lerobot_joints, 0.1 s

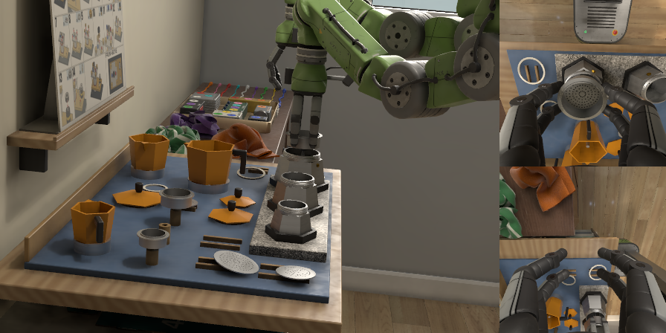R joints 35 -18 91 42 113 156 -102, 418 -432 1020, 0 1 -100, -100 -1 0, 45, tips 19 -30 147, 18 31 146, -18 30 147, -18 -30 146. L joints -50 1 55 60 111 158 71, 372 -150 965, -1 1 -100, 0 100 1, 54, tips 19 34 146, 18 -35 146, -18 -36 147, -18 35 146. Torso joints 761. Base. Camera 344 1445 1329, 8 -96 -26, -99 -10 8
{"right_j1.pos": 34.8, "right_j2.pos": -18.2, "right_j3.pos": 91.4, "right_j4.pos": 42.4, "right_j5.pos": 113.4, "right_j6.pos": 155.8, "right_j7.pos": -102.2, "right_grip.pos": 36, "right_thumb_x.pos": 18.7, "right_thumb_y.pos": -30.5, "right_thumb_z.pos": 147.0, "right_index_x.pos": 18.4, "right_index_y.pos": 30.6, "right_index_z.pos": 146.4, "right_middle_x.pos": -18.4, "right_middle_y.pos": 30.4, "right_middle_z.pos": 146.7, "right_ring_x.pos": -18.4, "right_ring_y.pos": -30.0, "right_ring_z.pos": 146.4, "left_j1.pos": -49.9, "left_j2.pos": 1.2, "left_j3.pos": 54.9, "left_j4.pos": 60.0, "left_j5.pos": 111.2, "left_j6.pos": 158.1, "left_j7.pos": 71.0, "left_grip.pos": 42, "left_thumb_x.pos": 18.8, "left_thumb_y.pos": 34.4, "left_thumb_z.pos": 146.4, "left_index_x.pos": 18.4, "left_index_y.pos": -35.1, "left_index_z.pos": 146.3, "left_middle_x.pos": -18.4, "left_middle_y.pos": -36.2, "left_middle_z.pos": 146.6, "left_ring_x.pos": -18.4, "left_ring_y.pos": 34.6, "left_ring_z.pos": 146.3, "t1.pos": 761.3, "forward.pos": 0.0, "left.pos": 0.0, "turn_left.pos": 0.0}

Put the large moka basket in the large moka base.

{"right_j1.pos": 34.9, "right_j2.pos": -18.2, "right_j3.pos": 91.4, "right_j4.pos": 42.4, "right_j5.pos": 113.5, "right_j6.pos": 155.8, "right_j7.pos": -102.3, "right_grip.pos": 36, "right_thumb_x.pos": 18.7, "right_thumb_y.pos": -30.5, "right_thumb_z.pos": 147.0, "right_index_x.pos": 18.4, "right_index_y.pos": 30.4, "right_index_z.pos": 146.4, "right_middle_x.pos": -18.4, "right_middle_y.pos": 30.7, "right_middle_z.pos": 146.7, "right_ring_x.pos": -18.4, "right_ring_y.pos": -29.7, "right_ring_z.pos": 146.4, "left_j1.pos": -49.9, "left_j2.pos": 1.4, "left_j3.pos": 52.8, "left_j4.pos": 61.7, "left_j5.pos": 112.4, "left_j6.pos": 156.9, "left_j7.pos": 72.1, "left_grip.pos": 31, "left_thumb_x.pos": 18.7, "left_thumb_y.pos": 30.8, "left_thumb_z.pos": 145.8, "left_index_x.pos": 18.4, "left_index_y.pos": -30.8, "left_index_z.pos": 145.7, "left_middle_x.pos": -18.4, "left_middle_y.pos": -30.8, "left_middle_z.pos": 145.9, "left_ring_x.pos": -18.4, "left_ring_y.pos": 30.5, "left_ring_z.pos": 145.7, "t1.pos": 761.3, "forward.pos": -0.1, "left.pos": 0.1, "turn_left.pos": 0.0}
